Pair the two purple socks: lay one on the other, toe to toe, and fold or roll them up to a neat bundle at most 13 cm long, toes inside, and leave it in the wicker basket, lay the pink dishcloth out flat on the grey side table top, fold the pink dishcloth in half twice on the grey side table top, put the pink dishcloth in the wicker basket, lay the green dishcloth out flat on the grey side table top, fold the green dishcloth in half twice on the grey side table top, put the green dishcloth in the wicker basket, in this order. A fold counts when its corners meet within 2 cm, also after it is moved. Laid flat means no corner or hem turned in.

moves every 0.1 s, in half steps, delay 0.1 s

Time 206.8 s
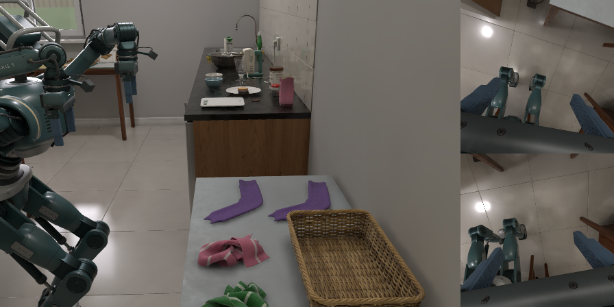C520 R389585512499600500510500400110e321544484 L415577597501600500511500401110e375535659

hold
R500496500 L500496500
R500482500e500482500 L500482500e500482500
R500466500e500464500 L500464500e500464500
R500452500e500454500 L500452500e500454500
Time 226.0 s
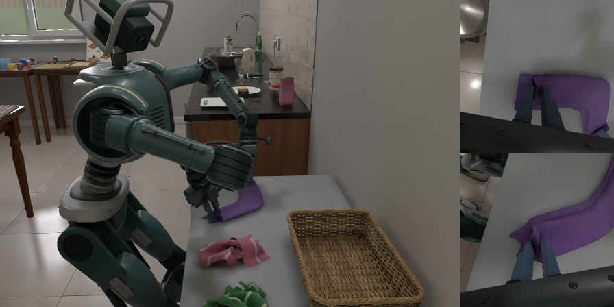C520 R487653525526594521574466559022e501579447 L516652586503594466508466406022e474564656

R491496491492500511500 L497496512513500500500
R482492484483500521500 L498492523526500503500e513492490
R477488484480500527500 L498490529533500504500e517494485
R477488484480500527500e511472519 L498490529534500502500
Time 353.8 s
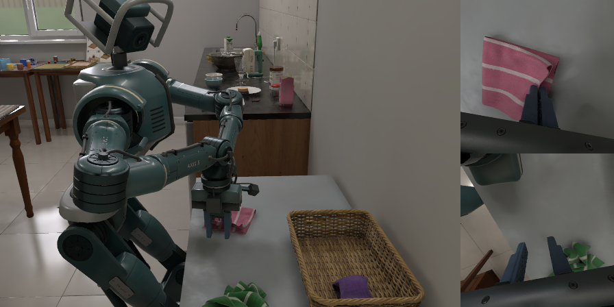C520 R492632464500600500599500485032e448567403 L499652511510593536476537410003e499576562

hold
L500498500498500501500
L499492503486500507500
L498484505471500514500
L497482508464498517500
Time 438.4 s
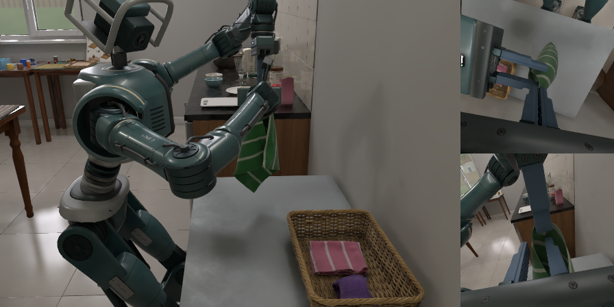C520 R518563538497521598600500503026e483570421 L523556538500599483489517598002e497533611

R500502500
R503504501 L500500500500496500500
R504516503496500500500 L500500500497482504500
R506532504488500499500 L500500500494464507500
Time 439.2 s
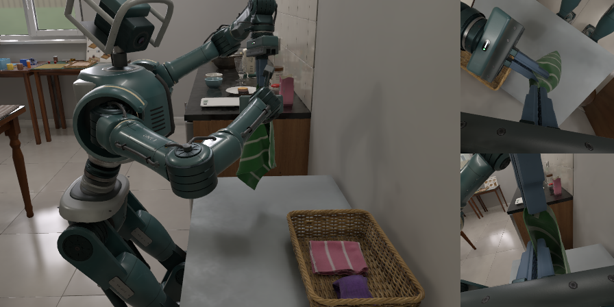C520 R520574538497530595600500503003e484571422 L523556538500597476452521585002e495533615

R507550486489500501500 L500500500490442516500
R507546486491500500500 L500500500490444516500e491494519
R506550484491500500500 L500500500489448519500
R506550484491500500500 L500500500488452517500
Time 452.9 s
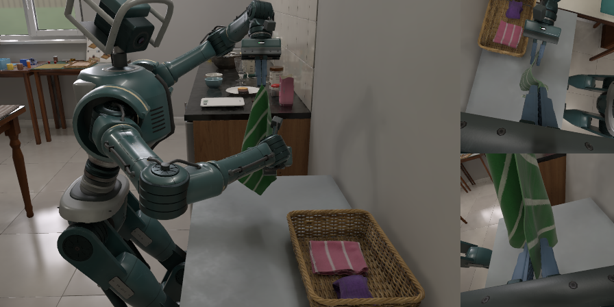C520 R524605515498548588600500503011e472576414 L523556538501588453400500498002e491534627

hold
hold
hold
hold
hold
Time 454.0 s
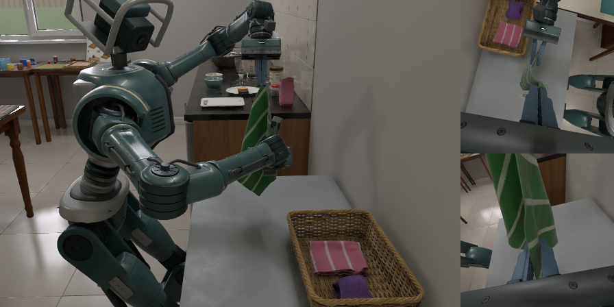C520 R524605515498548588600500503010e472576414 L523556538501588453400500498002e491534627

hold
hold
hold
hold
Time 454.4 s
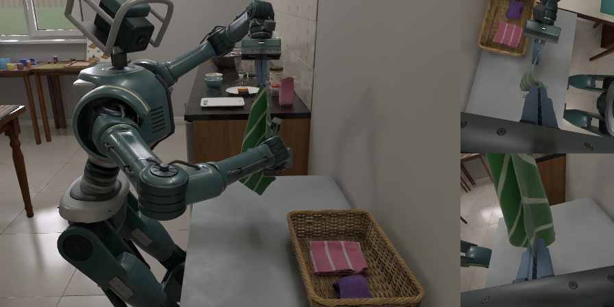C520 R524606515498548588600500503002e472576414 L523556538501588453400500498002e491534627

hold
hold
hold
hold
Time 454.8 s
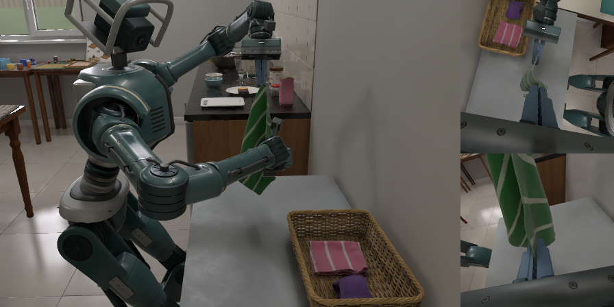C520 R524606515498548588600500503002e472576414 L523556538501588453400500498002e491534627

hold
hold
hold
hold
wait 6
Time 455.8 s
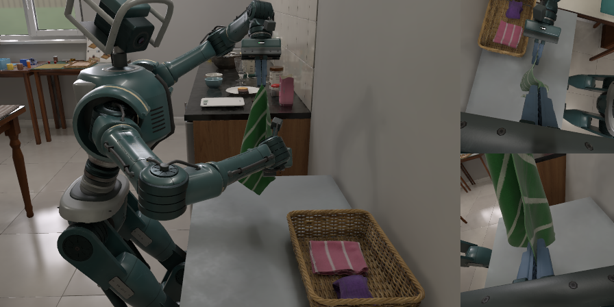C520 R524606515498548588600500503002e472576414 L523556538501588453400500498002e491534627

hold
hold
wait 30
R516496501490500498500e518484509 L515508513
R534492502478498495500 L532518527500498500500
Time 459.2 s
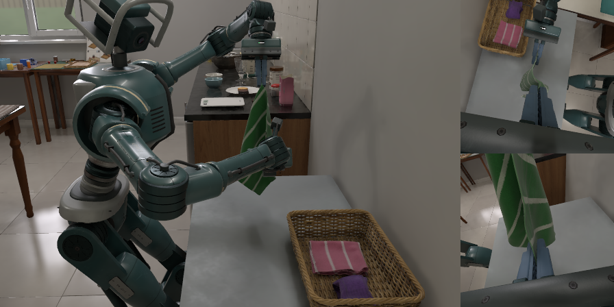C520 R525606514498550586600500503002e473575414 L524556539501588453400500498002e491535627

R550488503469498495500 L550526541
R558486501463496495500 L560530547
R563486502460496495500 L562534548500498500500
R568486503457496494500e565448562 L564538552500496500500e499522516
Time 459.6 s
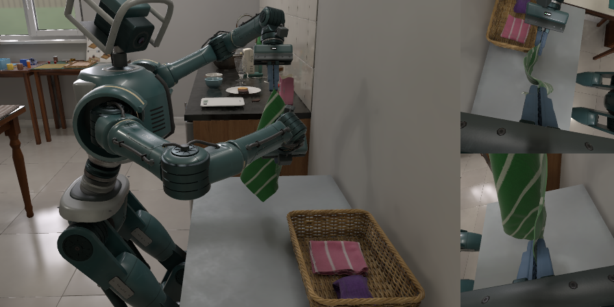C520 R537603515498571570600497506002e485568423 L536563549501588453400500497002e492541630

R569488505457494494500 L564540552
R569488505457494494500 L565542549499498498500
R569490505455494494500 L567546548
R569492505456494496500 L564546547500496500500
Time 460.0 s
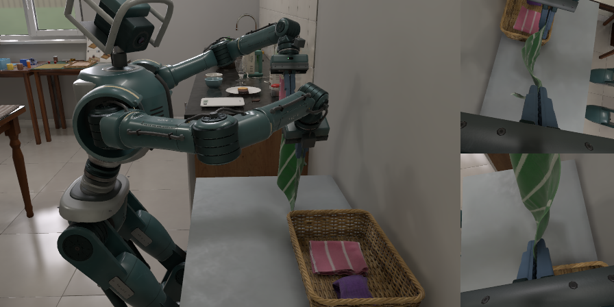C520 R552601516499590544599496512002e498557440 L550572560502588453400500496002e493546631

R569492510456492496500 L563548545
R566496509458492495500 L560548543
R562496509461494496500e527472618 L555546538500498500500e510516484
R554498506466494498500e517482616 L547540533
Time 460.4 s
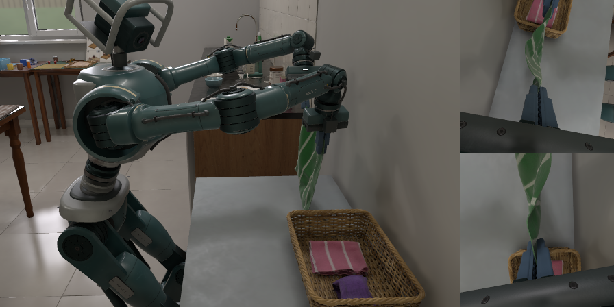C520 R566599517499599514598498519002e506551465 L562582569502588453400499494002e496551629

R542498505475494498500 L535528523501498497500
R529500504481496498500 L526522517
R514502502 L515512508500498500500
L505502502500498500500
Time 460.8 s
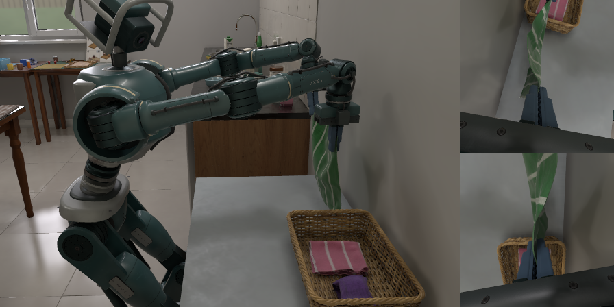C520 R572598518500600500598500522002e507550481 L568587573503588453400500493002e498553626

hold
R500500500
hold
hold
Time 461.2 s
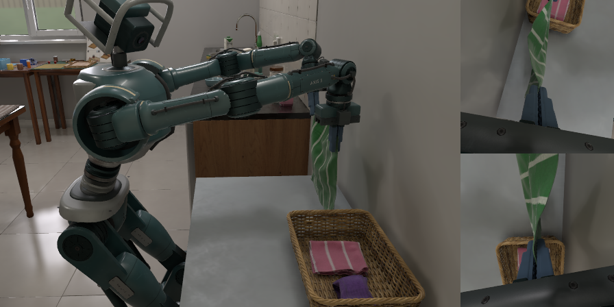C520 R572598518500600500598500521002e507550481 L568587573504588453400500493002e498553626

L500500500
hold
hold
hold
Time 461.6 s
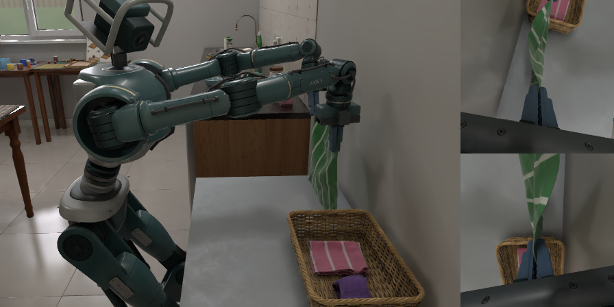C520 R572598518500600500598500521002e507550481 L568587573504588453400500493002e498553626

hold
hold
hold
hold
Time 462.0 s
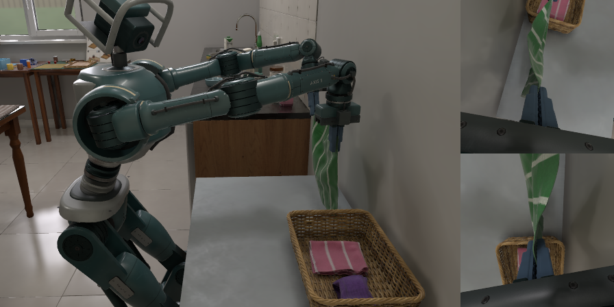C520 R572598518500600501598500521002e507550481 L568587573504588453400500493002e498553626

hold
hold
hold
hold
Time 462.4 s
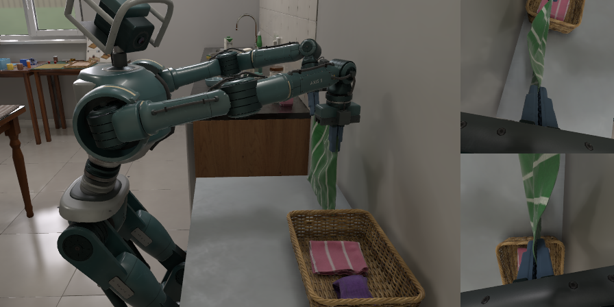C520 R572598518500600501598500521002e507550481 L568587573504588453400500493002e498553626

hold
hold
hold
hold
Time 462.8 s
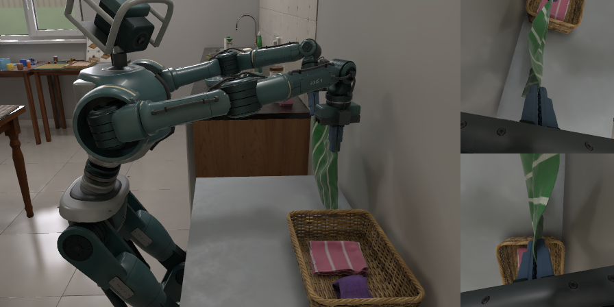C520 R572598518500600501598500521002e507550481 L568587573504588453400500493002e498553626

hold
hold
hold
hold
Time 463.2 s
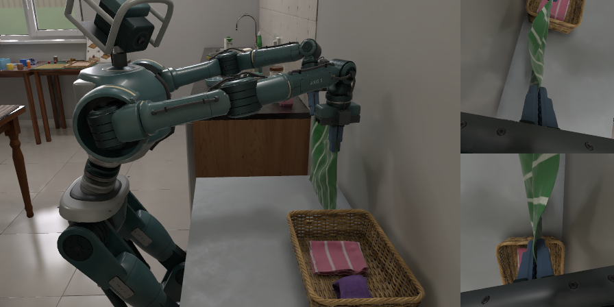C520 R572598518500600501598500521002e507550481 L568587573504588453400500493002e498553626

hold
hold
hold
hold
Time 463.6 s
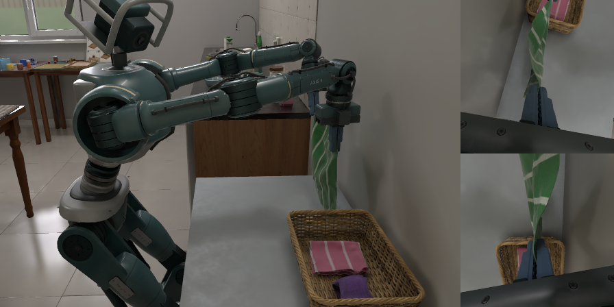C520 R572598518500600501598500521002e507550481 L568587573504588453400500493002e498553626

hold
hold
hold
hold
